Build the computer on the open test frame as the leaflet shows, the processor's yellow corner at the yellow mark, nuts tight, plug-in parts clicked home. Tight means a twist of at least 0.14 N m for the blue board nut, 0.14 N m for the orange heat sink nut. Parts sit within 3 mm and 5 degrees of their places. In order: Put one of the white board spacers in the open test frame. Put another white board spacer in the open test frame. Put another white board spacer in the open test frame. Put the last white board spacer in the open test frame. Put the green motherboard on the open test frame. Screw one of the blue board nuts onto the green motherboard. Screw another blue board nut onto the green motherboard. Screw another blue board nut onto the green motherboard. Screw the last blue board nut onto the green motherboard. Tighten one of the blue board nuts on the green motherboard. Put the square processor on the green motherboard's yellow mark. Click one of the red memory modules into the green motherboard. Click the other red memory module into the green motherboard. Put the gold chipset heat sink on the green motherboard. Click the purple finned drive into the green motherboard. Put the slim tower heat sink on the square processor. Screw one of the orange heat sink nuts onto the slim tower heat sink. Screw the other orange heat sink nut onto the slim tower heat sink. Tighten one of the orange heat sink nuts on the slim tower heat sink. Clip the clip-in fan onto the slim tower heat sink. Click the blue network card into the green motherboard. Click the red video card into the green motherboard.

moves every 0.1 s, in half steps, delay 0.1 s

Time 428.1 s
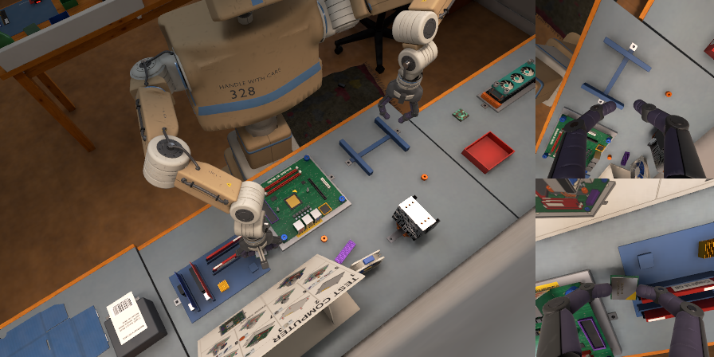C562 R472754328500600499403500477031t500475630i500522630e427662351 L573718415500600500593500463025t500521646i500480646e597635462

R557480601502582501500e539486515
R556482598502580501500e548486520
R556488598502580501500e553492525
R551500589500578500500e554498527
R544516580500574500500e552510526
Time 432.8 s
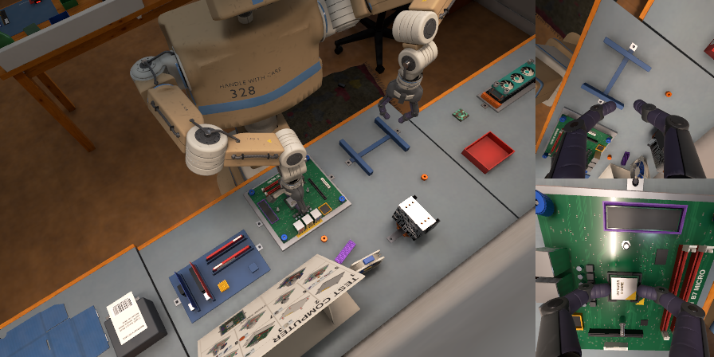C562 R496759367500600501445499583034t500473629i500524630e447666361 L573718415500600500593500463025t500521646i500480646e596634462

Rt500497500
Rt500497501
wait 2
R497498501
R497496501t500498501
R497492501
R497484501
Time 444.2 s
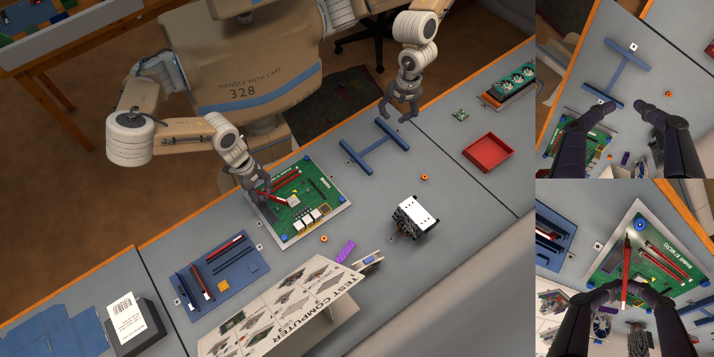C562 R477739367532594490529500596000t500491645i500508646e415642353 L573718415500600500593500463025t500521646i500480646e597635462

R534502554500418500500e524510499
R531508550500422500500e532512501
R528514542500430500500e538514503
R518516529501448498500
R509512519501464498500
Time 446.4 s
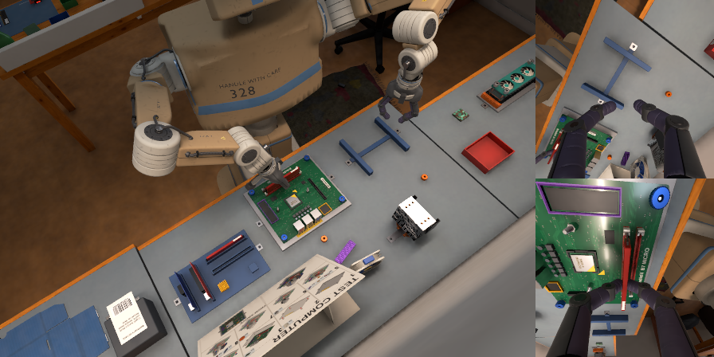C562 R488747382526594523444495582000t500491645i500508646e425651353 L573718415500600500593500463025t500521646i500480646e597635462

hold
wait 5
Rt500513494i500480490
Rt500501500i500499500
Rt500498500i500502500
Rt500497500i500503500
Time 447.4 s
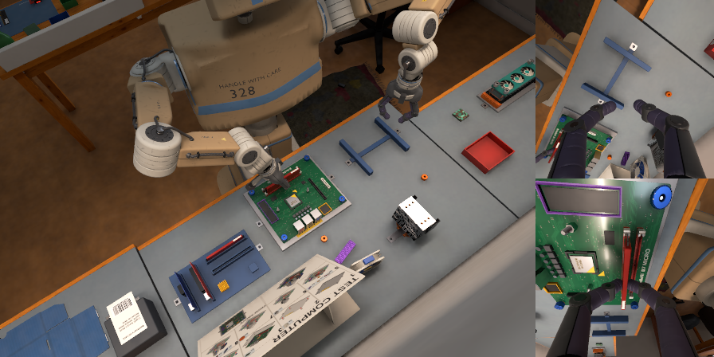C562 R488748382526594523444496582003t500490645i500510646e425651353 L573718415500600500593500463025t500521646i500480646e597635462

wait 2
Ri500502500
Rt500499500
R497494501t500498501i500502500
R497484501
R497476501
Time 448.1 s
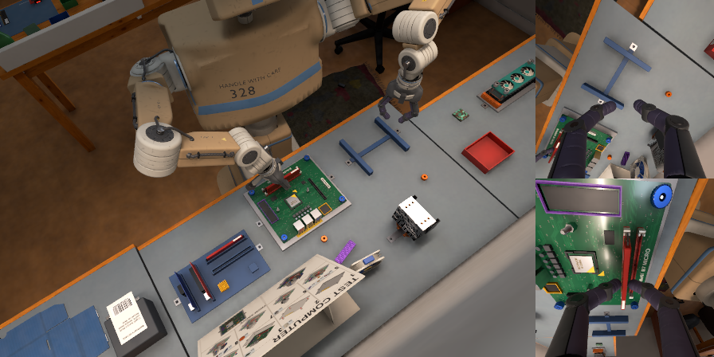C562 R488748382526594523444496582010t500487645i500513646e425651353 L573718415500600500593500463025t500521646i500480646e597635462

R497472501t500499500
R497478501i500501500
R497488501
hold
hold
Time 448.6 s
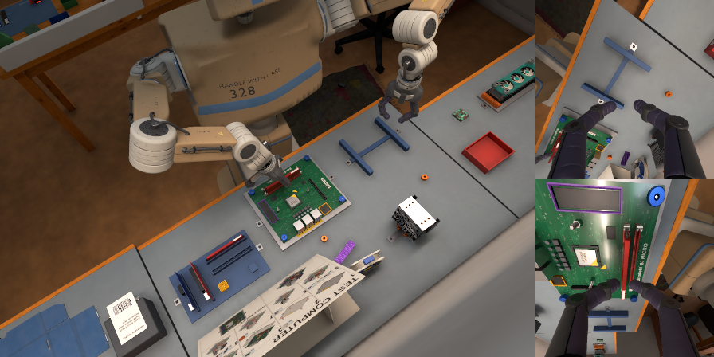C562 R488743382526594523444496583013t500485646i500514646e424648353 L573718415500600500593500463025t500521646i500480646e597635462

R497498503494502498500t500504500i500496500
R496498505492502494500
Rt500504500i500496500
R497498501498502499500t500504500i500495500
R498500499t500504500
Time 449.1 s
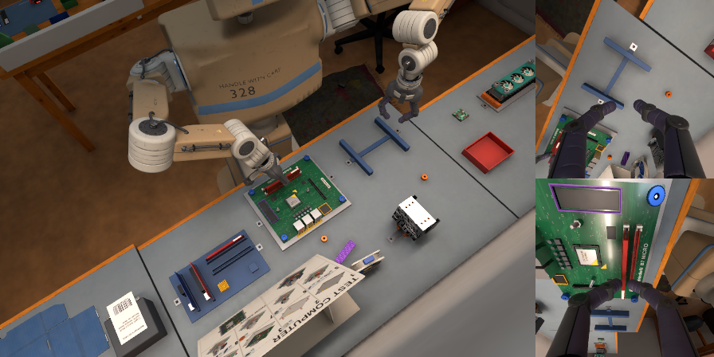C562 R488743383529594519444500583006t500489646i500511646e423648353 L573718415500600500593500463025t500521646i500480646e597635462

R497504501t500504500i500495500
R497512501i500498500
R497518501t500511495i500483492
R497520501t500522487i500468479
R495522502t500517490i500473484
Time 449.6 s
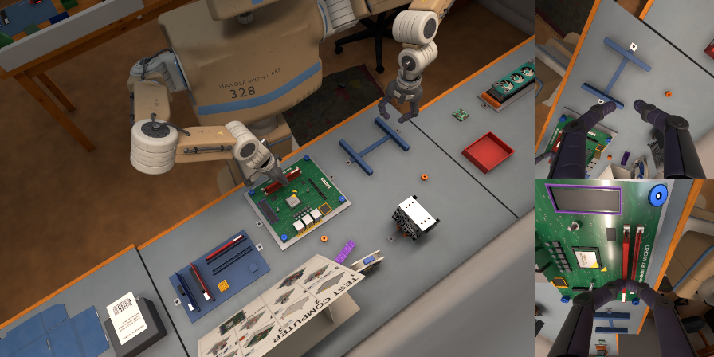C562 R488745383529594519445500584000t500494646i500507646e424649353 L573718415500600500593500463025t500521646i500480646e597635462

R495524502t500512494i500480490
R495528502t500507497i500486494
R495518502t500503499i500492497
R495506502t500502500i500492497
R497496503
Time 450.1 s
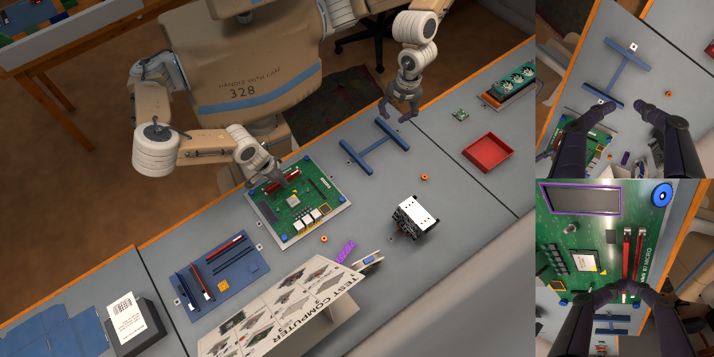C562 R488748382529594518445501584000t500495644i500507646e424651352 L573718415500600500593500463025t500521646i500480646e597635462

R497488503
R497488501
Rt500505498i500491497
Rt500506498i500490496
Rt500507497i500489495
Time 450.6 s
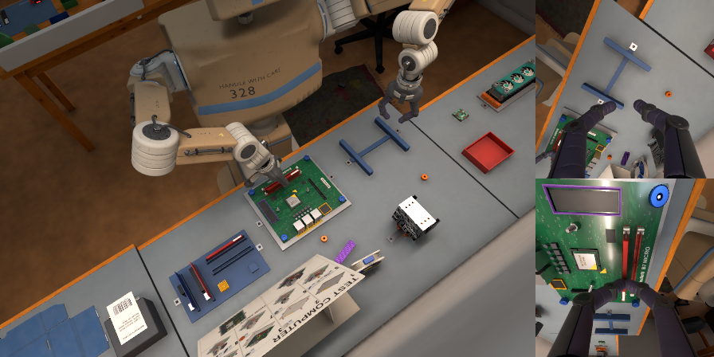C562 R488746383528594519445500584000t500494645i500506646e424650353 L573718415500600500593500463025t500521646i500480646e597635462

R497496501
R497490501t500502498i500494496
R496482500t500493500i500505499e495486502
R487476490t500487501i500512501e484480502
R474474474t500488501i500512501e466480498
R453482452i500509501e440488492
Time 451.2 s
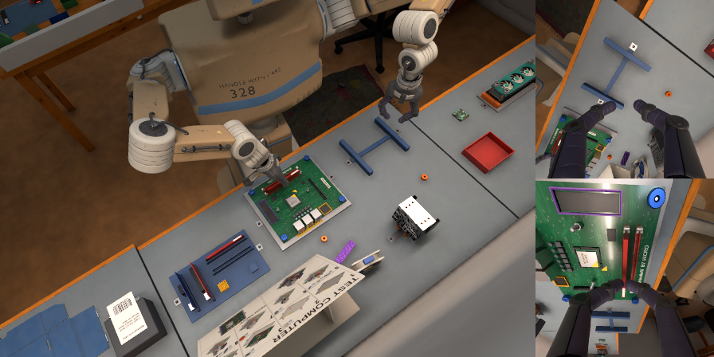C562 R487743382528594518445500584005t500488645i500510645e423647353 L573718415500600500593500463025t500521646i500480646e597634462

R434490431e421494490
R423498415
R420500412
R418500411e416520497
R417500408e424524500
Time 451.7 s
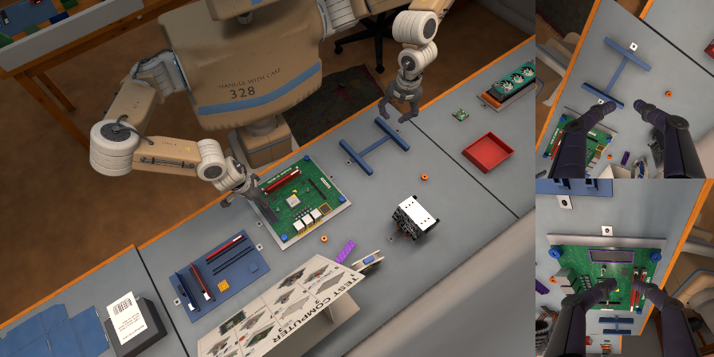C562 R471741363529594519445500584022t500480646i500519647e402646351 L573718415500600500593500463025t500521646i500480646e597635462

R416502407e436526503
R417506408e451528503
R425512416e465530500
R432518425
R449520446
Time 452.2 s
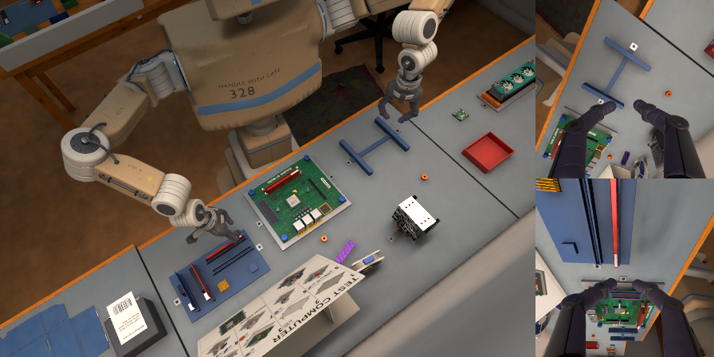C562 R450743339529594519445500584022t500480646i500519647e385653352 L573718415500600500593500463025t500521646i500480646e597635462

R470518468e498526495
R487510486e500520496
hold
hold
hold
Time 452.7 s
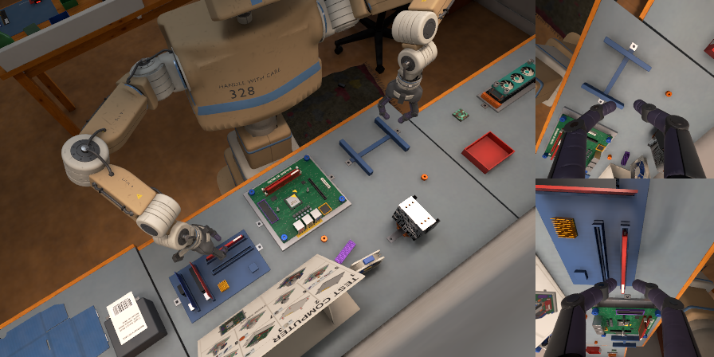C562 R442747330529594519445500584022t500480646i500519647e384658352 L573718415500600500593500463025t500521646i500480646e597635462

R499498502500498500500
R499498502
hold
hold
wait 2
R503498503
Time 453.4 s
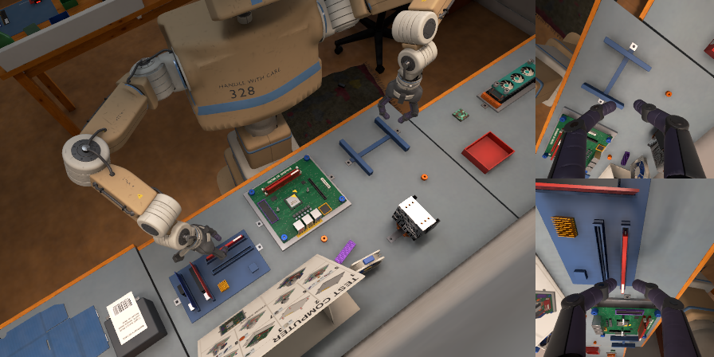C562 R442747330528594519444500583022t500480646i500519647e384658352 L573718415500600500593500463025t500521646i500480646e597635462

hold
hold
hold
R499506502
R502516501
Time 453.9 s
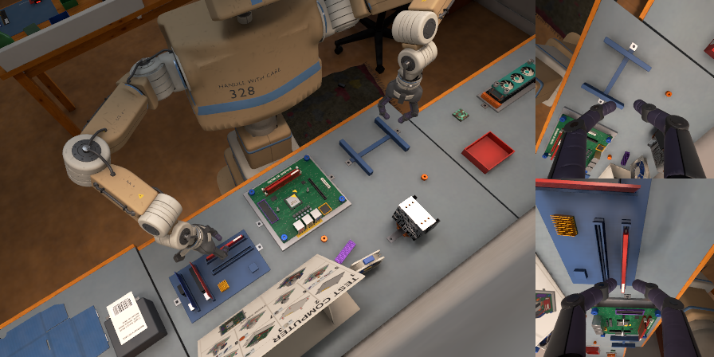C562 R442747330528594519444500583022t500480646i500519647e384658351 L573718415500600500593500463025t500521646i500480646e597635462

R502526501
R502528501
R499522502
R499512502
R499504502
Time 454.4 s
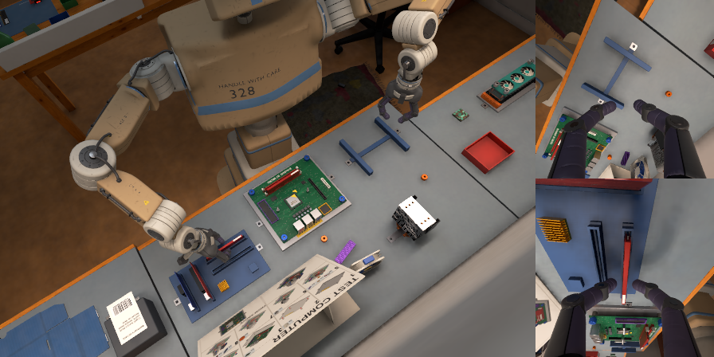C562 R443754330528594519444500583022t500480646i500519647e386661350 L573718415500600500593500463025t500521646i500480646e597635462

R499500502
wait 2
Rt500505500i500495500
hold
Rt500505500i500495500
Rt500505500i500495500
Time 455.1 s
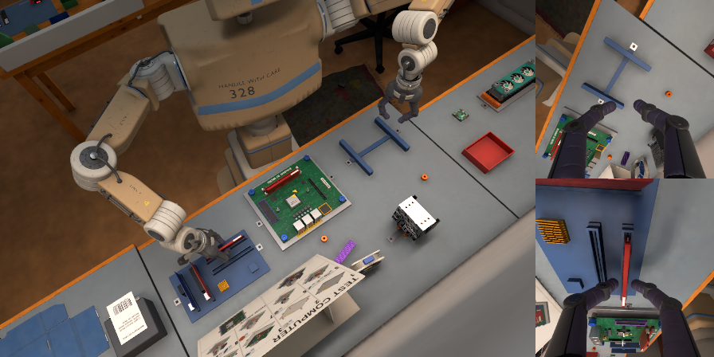C562 R443755330528594519444500583015t500484646i500516647e386662350 L573718415500600500593500463025t500521646i500480646e597635462

Rt500505500i500495500
Rt500505500i500495500
Rt500505500i500495500
Rt500505498i500492497
Rt500514492i500478488
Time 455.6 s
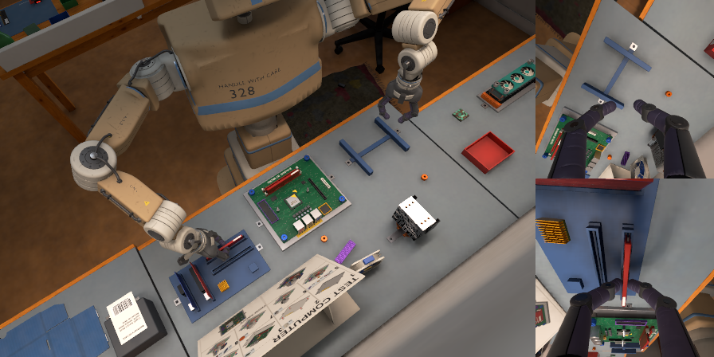C562 R443754330528594519444500583004t500490647i500511647e386662350 L573718415500600500593500463025t500521646i500480646e597635462

Rt500523486i500466477
Rt500525484i500463474
Rt500525485
Ri500464475
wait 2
R499490502
R499480502
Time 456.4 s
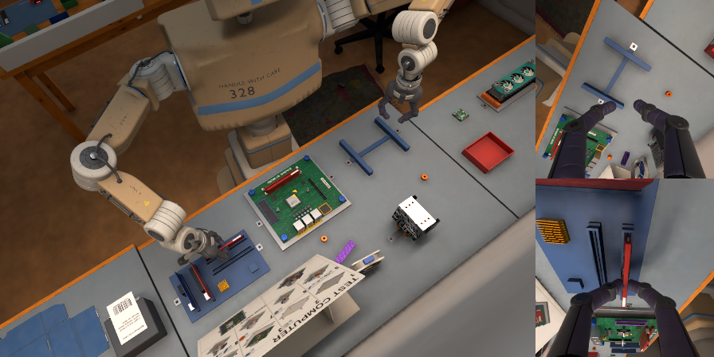C562 R443755330528594519444500583000t500492645i500509646e386662350 L573718415500600500593500463025t500521646i500480646e597635462

R499468502
R500458504
R505446509
R511440520
R525440539
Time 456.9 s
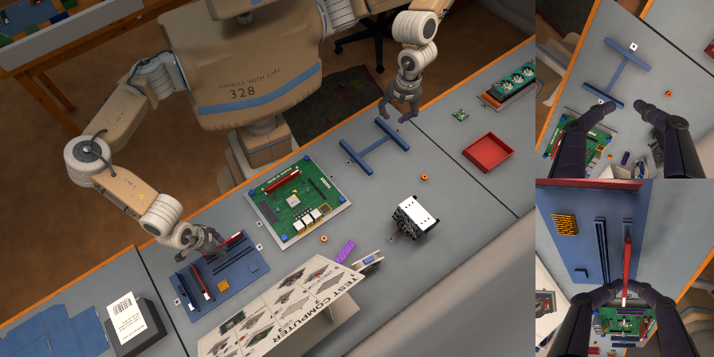C562 R443746331528594519444500583000t500492645i500509646e384657352 L573718415500600500593500463025t500521646i500480646e597635462

R541444557
R557458576e515480500
R566474589e526484496
R568486594e538490492
R569492597e552494490
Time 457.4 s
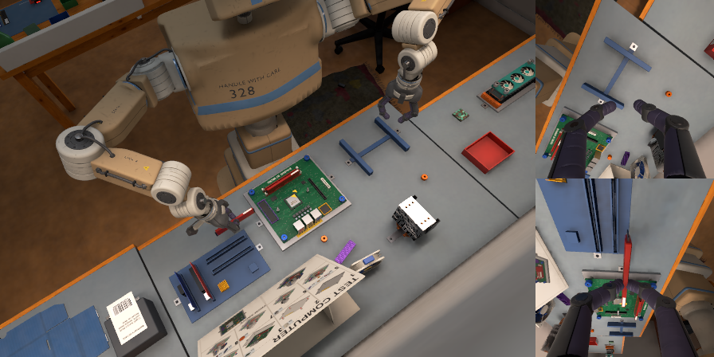C562 R455734346528594518444501583000t500492645i500509646e386651352 L573718415500600500593500463025t500521646i500480646e597635462

R569494597
R568494594
R569500593
R567508592
R559522582
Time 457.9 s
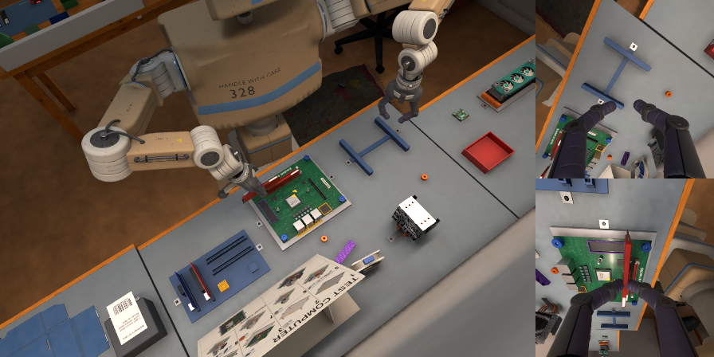C562 R474734371528594519444500583000t500492645i500509646e403650350 L573718415500600500593500463025t500521646i500480646e597634462

R547534568e577522503
R532536546e560522506
R516530524
R502518510
hold
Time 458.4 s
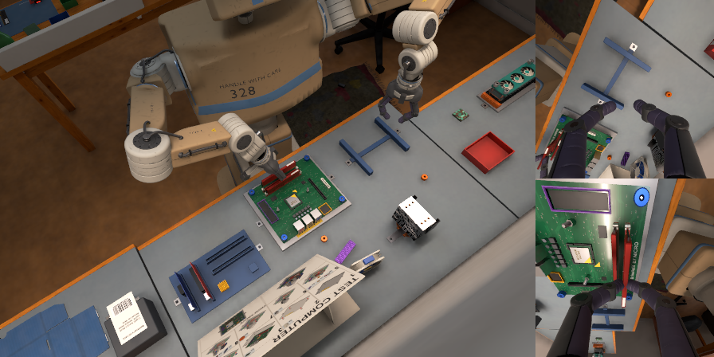C562 R486742386528594519444500583000t500492645i500509646e421655351 L573718415500600500593500463025t500521646i500480646e596635462

hold
hold
hold
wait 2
R496498500
hold
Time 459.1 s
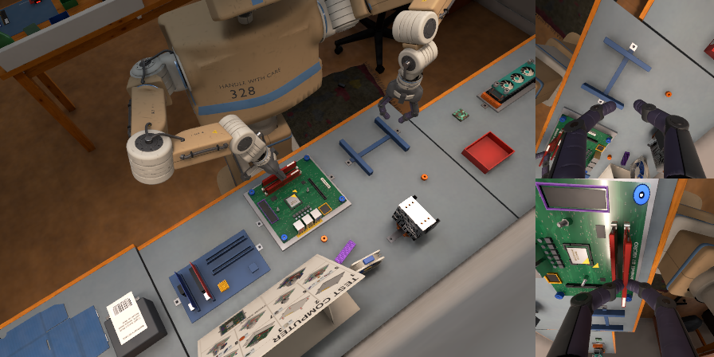C562 R486743386528594519444500583000t500492645i500509646e421655351 L573718415500600500593500463025t500521646i500480646e597635462

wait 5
R498498499
R500502500500498500500
R502506501
R501510503
R499512502
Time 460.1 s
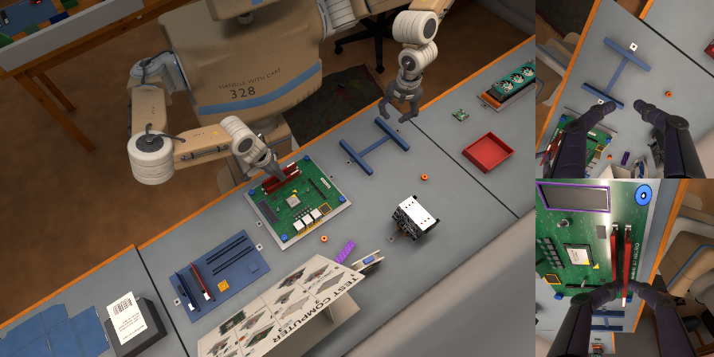C562 R486744386528594519444500583000t500492645i500509646e421656351 L573718415500600500593500463025t500521646i500480646e597635462

R497514501
R496510500
R497506501
R499502502
hold
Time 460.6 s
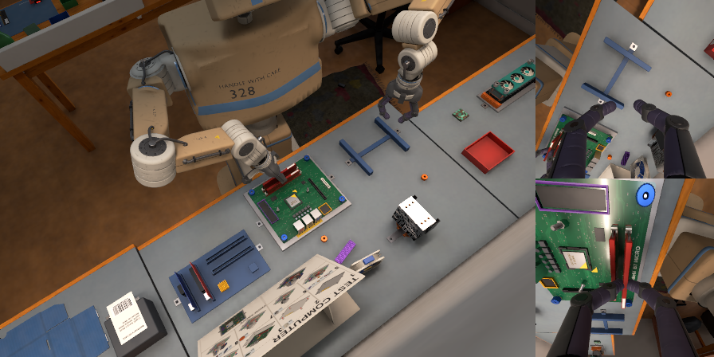C562 R486746386528594519444500583000t500492645i500509646e422658350 L573718415500600500593500463025t500521646i500480646e597635462

hold
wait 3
R501492503
R500486504497500501500
R500482504
R499480502
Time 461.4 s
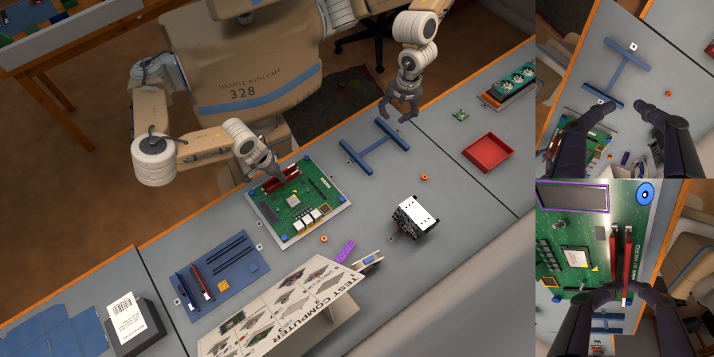C562 R486745386528594519444500583000t500492645i500509646e422658350 L573718415500600500593500463025t500521646i500480646e597635462

R497486501
hold
hold
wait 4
R497500501502500501500
R497502501503500503500
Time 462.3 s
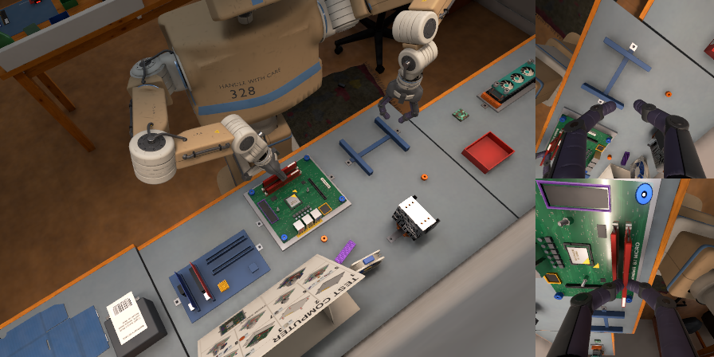C562 R486743386527594518444500583000t500492645i500509646e422656351 L573718415500600500593500463025t500521646i500480646e597635462

R497504501502500505500
R497508503
R497510501
R497512501
R496510500
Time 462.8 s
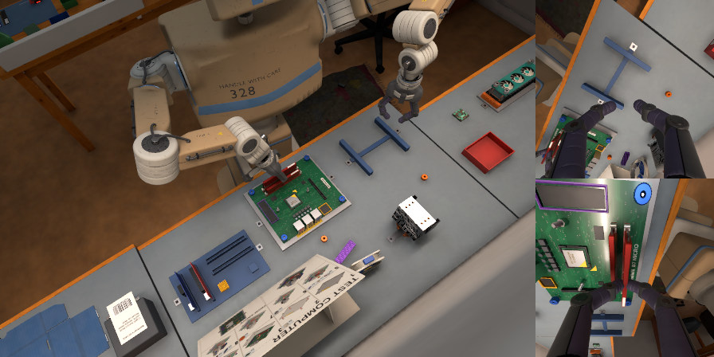C562 R486745387525595520444497583000t500492645i500509646e423657351 L573718415500600500593500463025t500521646i500480646e597635462

hold
R496502500502500501500
R496500500
R496500500500500500500
hold
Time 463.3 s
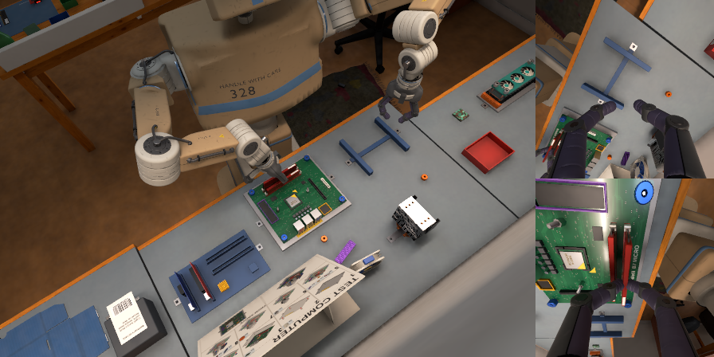C562 R486747387525595521443497582000t500492645i500509646e424658351 L573718415500600500593500463025t500521646i500480646e596635462

hold
hold
hold
R494492499
R494484498
R494480498
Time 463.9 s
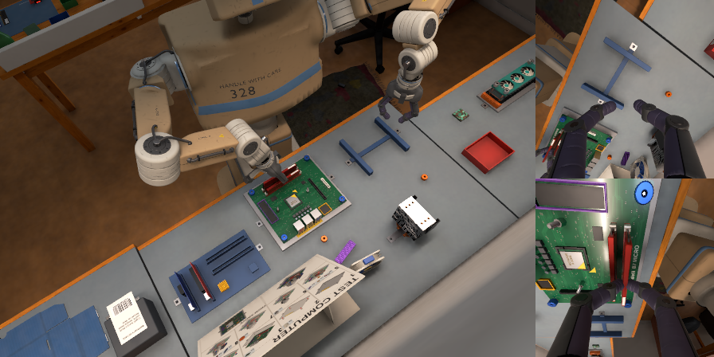C562 R486746387525595520443497582000t500492645i500509646e423658351 L573718415500600500593500463025t500521646i500480646e596635462

R494480499
R496486500
R497494501502500501500
hold
hold
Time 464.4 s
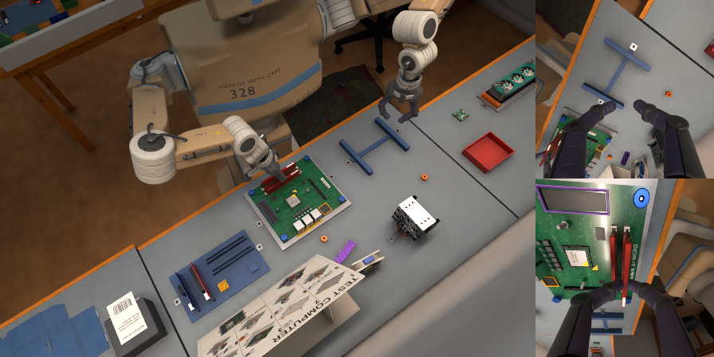C562 R485743386525595521444496583000t500492645i500509646e422656351 L573718415500600500593500463025t500521646i500480646e597635462

hold
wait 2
R498498504498500499500
R500500504496500498500
R500502504496500498500
R498508504
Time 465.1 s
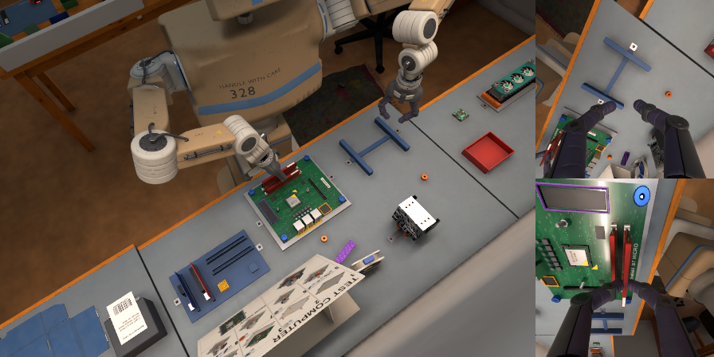C562 R486744386525595520444498582000t500492645i500509646e423656351 L573718415500600500593500463025t500521646i500480646e597635462

R499512502498500499500
R497512501
R497510501
hold
hold
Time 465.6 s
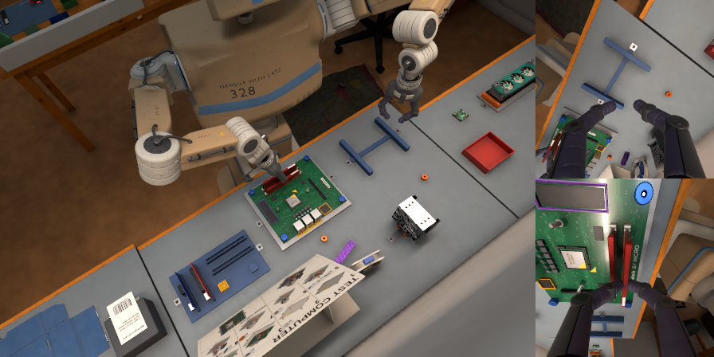C562 R486747387525595519444499583000t500492645i500509646e424658351 L573718415500600500593500463025t500521646i500480646e596635462

hold
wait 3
R496492500
R496484500
R498480499
R498480499
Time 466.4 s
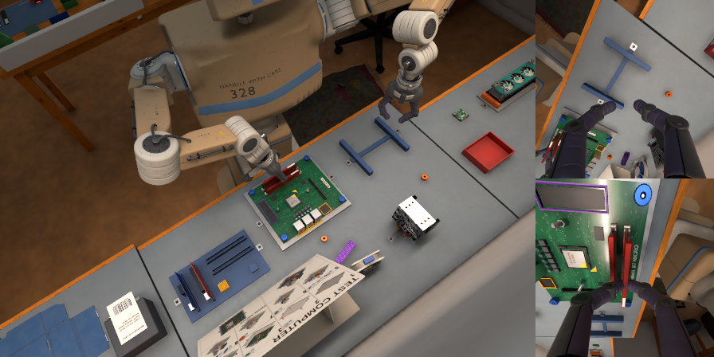C562 R486745387525595519443499582000t500492645i500509646e424657351 L573718415500600500593500463025t500521646i500480646e596635462

hold
R499494502
hold
hold
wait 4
R497502501503500499500
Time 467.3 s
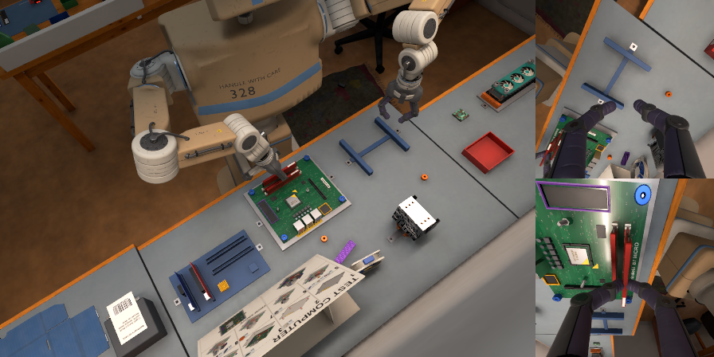C562 R486743386525595519444499583000t500492645i500509646e423656351 L573718415500600500593500463025t500521646i500480646e596635462

R497506501
R496508498
R498510499
R497512501
R497510503
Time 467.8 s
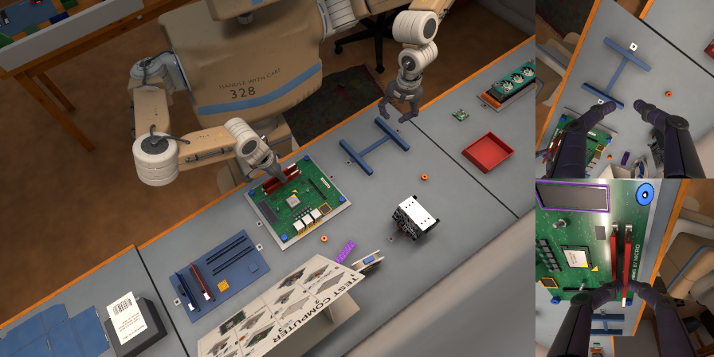C562 R486746386525595520443498582000t500492645i500509646e423658351 L573718415500600500593500463025t500521646i500480646e596635462

hold
hold
hold
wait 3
R502494505
R502486505502498501500
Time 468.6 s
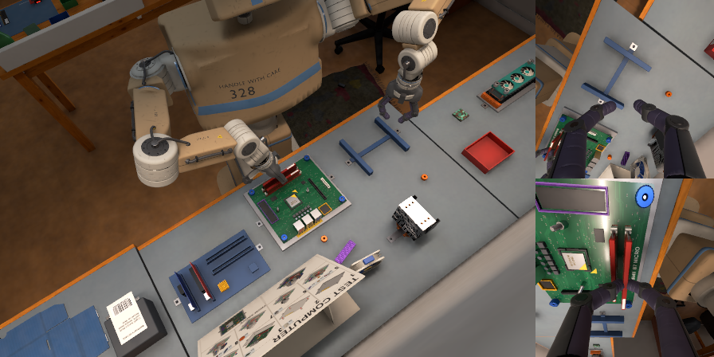C562 R486747386525595520444498583000t500492645i500509646e423659350 L573718415500600500593500463025t500521646i500480646e597635462

R504480506
R502482505
R499488502
hold
hold
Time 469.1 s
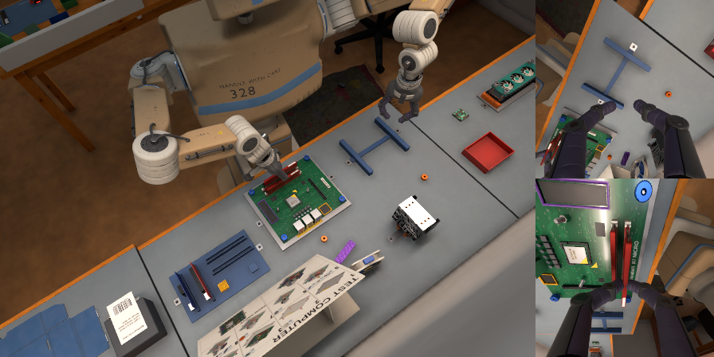C562 R487743387525595521443497582000t500492645i500509646e423657351 L573718415500600500593500463025t500521646i500480646e597635462

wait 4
R497498501498500499500
R496500500496500498500
R493504501496500498500
R493506501496502498500
R494510499
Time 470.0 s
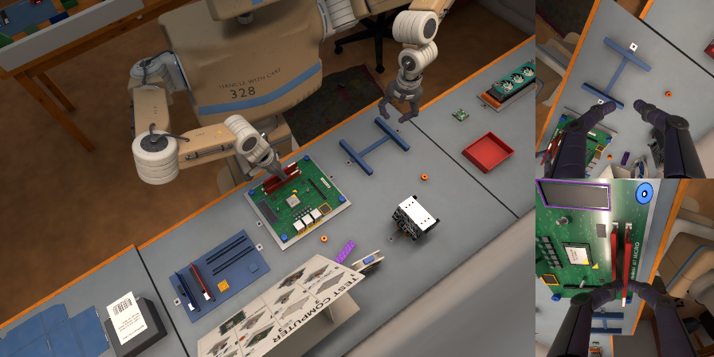C562 R486744386525595519443499582000t500492645i500509646e423657351 L573718415500600500593500463025t500521646i500480646e597635462

R496514500
R496512500
hold
hold
hold
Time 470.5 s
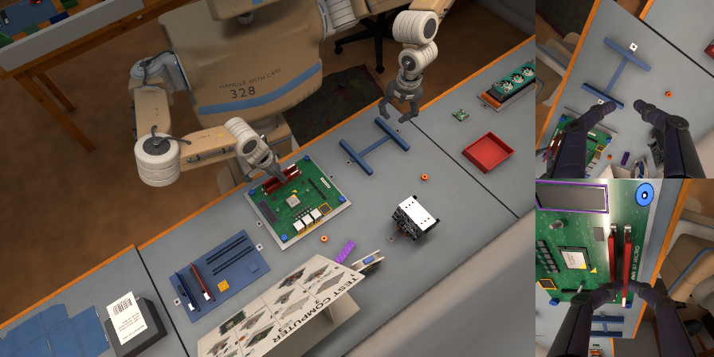C562 R486747386526595518443500583000t500492645i500509646e423659351 L573718415500600500593500463025t500521646i500480646e596635462

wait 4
Rt500513494i500480490
Rt500499500i500499500
Rt500498500i500502500
Rt500497500i500503500
hold
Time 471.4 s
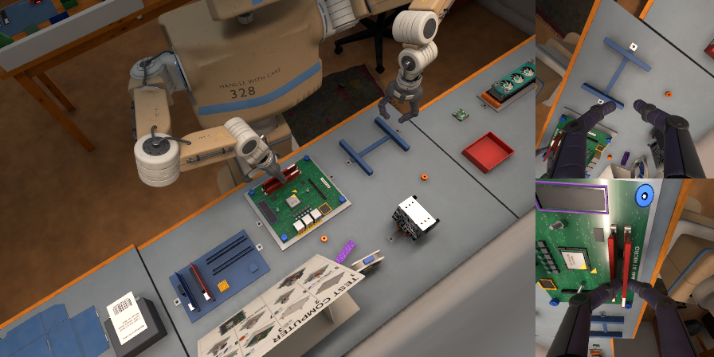C562 R486747386526595518444500583005t500489645i500511646e423659351 L573718415500600500593500463025t500521646i500480646e596635462

hold
Rt500498500
hold
R499496502
R499490502
R497484501
R497480501i500501500
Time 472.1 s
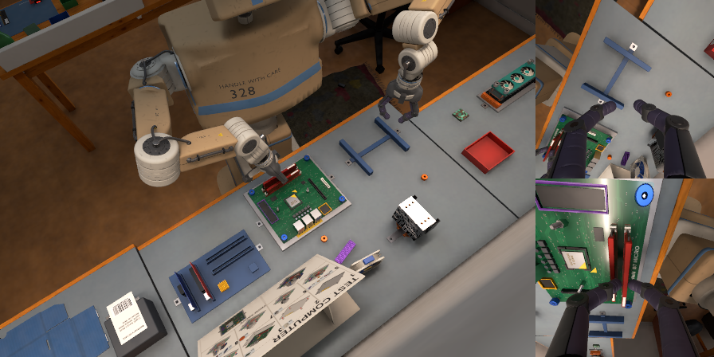C562 R486746386526595518444500583008t500487645i500512646e423658351 L573718415500600500593500463025t500521646i500480646e597635462

R497482501t500499501
Rt500498501i500502500
hold
hold
R490498498502500496500t500505500i500496500
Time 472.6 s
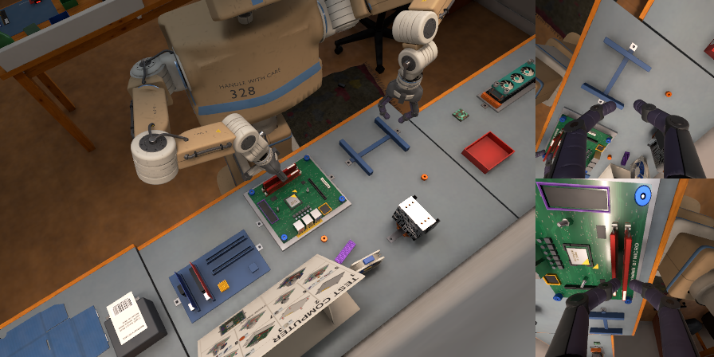C562 R486743386526595518444500583012t500486646i500514646e423656351 L573718415500600500593500463025t500521646i500480646e597635462

R486496496502500494500t500505500
R488498497t500505500
Rt500505500i500496500
R497500501t500505500i500496500
R497504501i500496500
